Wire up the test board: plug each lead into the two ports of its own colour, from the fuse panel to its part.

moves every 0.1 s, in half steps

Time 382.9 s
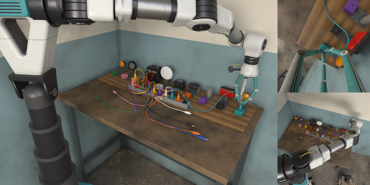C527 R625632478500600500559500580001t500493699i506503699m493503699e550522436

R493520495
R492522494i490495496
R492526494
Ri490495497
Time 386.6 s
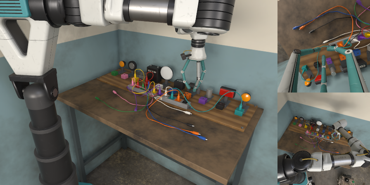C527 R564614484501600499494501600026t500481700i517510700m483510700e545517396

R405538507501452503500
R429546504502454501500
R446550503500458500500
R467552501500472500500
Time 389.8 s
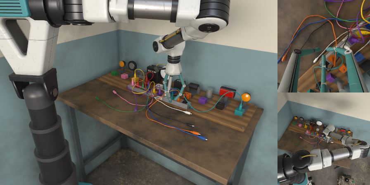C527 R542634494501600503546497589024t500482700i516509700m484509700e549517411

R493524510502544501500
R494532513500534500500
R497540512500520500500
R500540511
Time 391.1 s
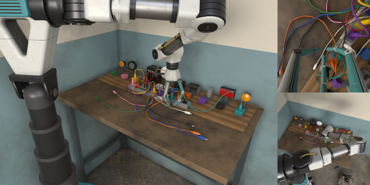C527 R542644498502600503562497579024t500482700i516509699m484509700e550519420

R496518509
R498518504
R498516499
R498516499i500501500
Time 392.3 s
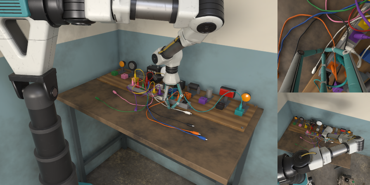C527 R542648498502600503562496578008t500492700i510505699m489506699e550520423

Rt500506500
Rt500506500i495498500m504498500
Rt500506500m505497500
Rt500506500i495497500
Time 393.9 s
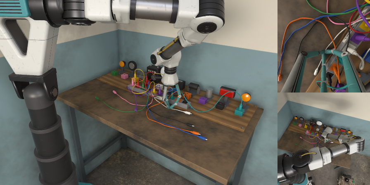C527 R539648496502600503564496577000t500501699i504508700m492505698e550520422

R473504456497510501500
R477504453497512503500
R482504451497512503500
R487504449497512503500
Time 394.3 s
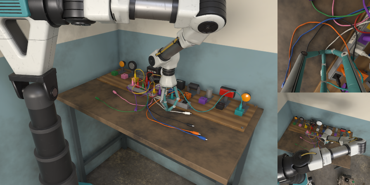C527 R536648490501600502569497573000t500501699i504508700m492505698e550519418

R496504448497512503500
R504504450497514503500
R513504454497512503500
R518504458497512503500
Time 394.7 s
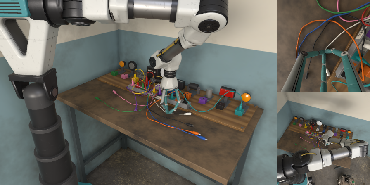C527 R537648485500600502573499569000t500500699i505507700m493505698e550518413

R516504468
hold
R506504487
hold
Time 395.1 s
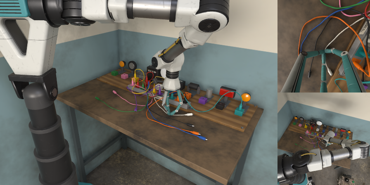C527 R539648482499600501575500566000t500500699i506505700m493505698e549517410

hold
R491504492496496498500
R480506491496490498500
R470506494496484498500
R463506495496482498500
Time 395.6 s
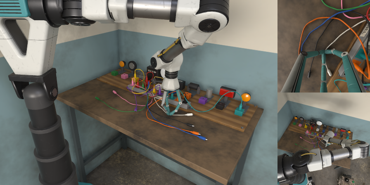C527 R537648482500600501572500569000t500501699i503508700m492505698e549517411

R459506500498482499500
R455506503497484501500
R457504508497484501500
R461504509497486501500
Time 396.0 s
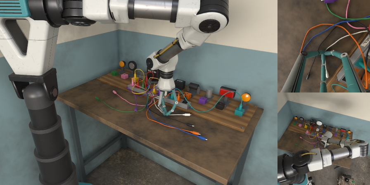C527 R533649482501600500567500575000t500500699i498509698m491504699e550518413

R469504506
R479504504
hold
hold
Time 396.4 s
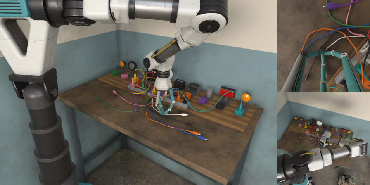C527 R529649483501600499563500578000t500500699i497508698m491503699e550519415

hold
R491504501i493490497
Rt500503498i499493498m506499498
R491502501t500490500i510500501m498503500
R494494499t500481501i518504502m494507501
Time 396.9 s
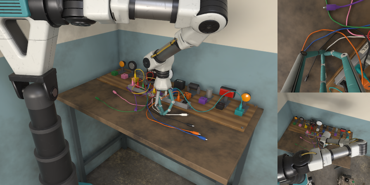C527 R529649483501600499563500578001t500498699i497509697m490502698e550519415

R496468500t500481501i519505502m493508501
R498440499500498500500t500485501i519502503m494505501e491492459
R504416500500494500500t500495500i508499501
R508408497498488499500t500501500i501498500
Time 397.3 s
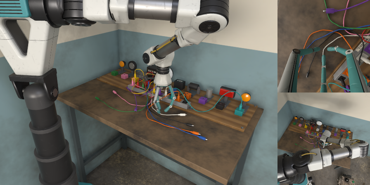C527 R529642483500600499562501579030t500478700i519511700m483510699e549518411

R511422496496474498500
R511444496494464498500
R510462498493454497500i499499500m500499500
R511472500491452496500
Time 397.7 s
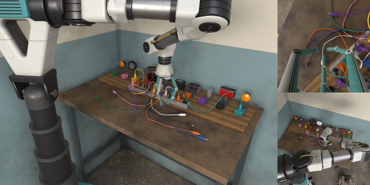C527 R531632483502600497548502588027t500480700i517510700m483510700e548516406

R511478500491450496500
R512480498491450496500
R514482497493450497500
R514484497493450497500
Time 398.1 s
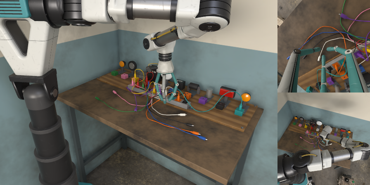C527 R533629483505600494526505596026t500480700i517510700m483509699e549516407

R514486497493450497500
R515488500493450497500
R516490498493450497500
R516492498493450497500
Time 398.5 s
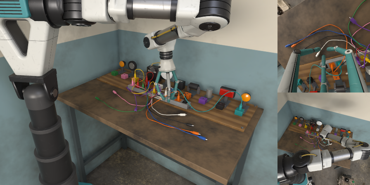C527 R536627483508599491496509599026t500480700i517510700m483509699e549516408

R516492498491450496500
R516494498491450496500
R514496497491450496500
R514500497493450497500
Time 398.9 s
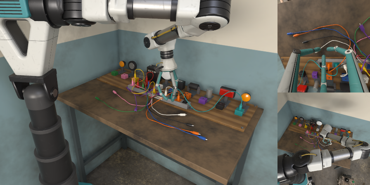C527 R539627482513599489469514594026t500480700i517510700m483509699e549516409

R515502496493450497500
R514502497493450497500
R514504497493450497500
R512504497493450497500
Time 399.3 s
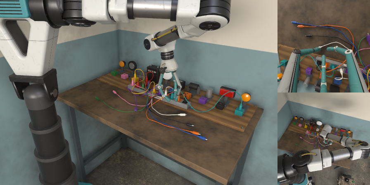C527 R542627482517598490445518582026t500480700i517510700m483509699e549516409

R511508496493448497500
R511508496493448497500
R510510498493450497500
R508512497493450497500
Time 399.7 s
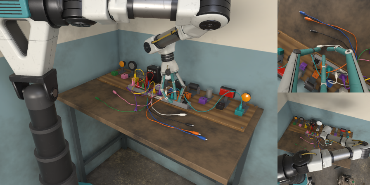C527 R545629482521597491427522565026t500480700i517510700m483509699e549515409

R507512499493450497500
R506514496493450497500
R504514495493450497500
R503516497493450497500
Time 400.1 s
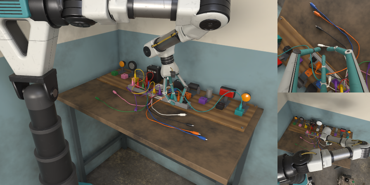C527 R546631482525597493413525542026t500480700i517510700m483509699e549515410

R502516496493450497500
R502518496493452497500
R499526497494464498500
R499534497496478498500
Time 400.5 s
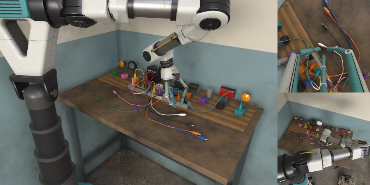C527 R547634482527596496405528517026t500480700i517510700m483509699e549516410

R499528497
R499518497500496500500
hold
Re500508496
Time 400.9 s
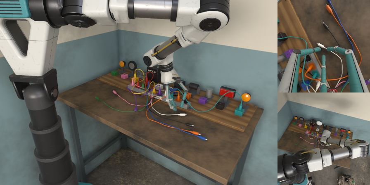C527 R548638482528596497405528510026t500480700i517510700m483509699e549517412

hold
hold
hold
hold
